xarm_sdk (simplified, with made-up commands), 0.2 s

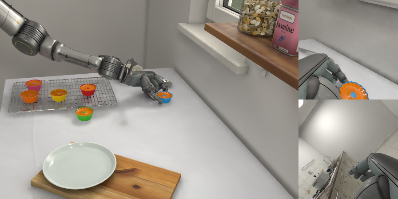R 576 -537 330, 93 35 -7, 35 -94 1, 114, tips 18 -13 147, 25 124 148, 5 125 149, -15 125 145, -33 123 122. L 741 699 21, 75 7 -65, 6 -100 -4, 36, tips 18 -18 148, 18 -92 149, 8 -52 87, -12 -48 78, -25 -47 70. Camera 1208 -381 629, -39 79 -47, 88 46 5
right.set_servo_cartesian([575.9, -536.7, 329.9, 170.6, -85.9, 29.8])
right.set_gripper_position(850)
right.move_thumb(17.8, -12.6, 147.0)
right.move_index(25.1, 124.1, 148.4)
right.move_middle(4.7, 124.6, 149.1)
right.move_ring(-14.9, 125.1, 144.7)
right.move_little(-33.4, 122.9, 122.4)
left.set_servo_cartesian([741.1, 699.2, 20.8, -176.6, -49.0, 0.6])
left.set_gripper_position(266)
left.move_thumb(18.2, -18.3, 148.2)
left.move_index(18.0, -91.6, 149.1)
left.move_middle(7.5, -51.9, 87.5)
left.move_ring(-11.5, -48.1, 78.0)
left.move_little(-25.4, -46.6, 70.3)

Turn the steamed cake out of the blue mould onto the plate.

right.set_servo_cartesian([575.9, -536.5, 330.0, 170.1, -86.0, 30.3])
left.set_servo_cartesian([740.9, 699.2, 20.8, -176.6, -48.9, 0.5])
left.set_gripper_position(246)
left.move_thumb(18.1, -19.5, 148.2)
left.move_index(18.0, -90.0, 149.1)
left.move_middle(7.6, -51.9, 89.0)
left.move_ring(-12.5, -48.1, 78.9)
left.move_little(-25.3, -46.6, 71.5)
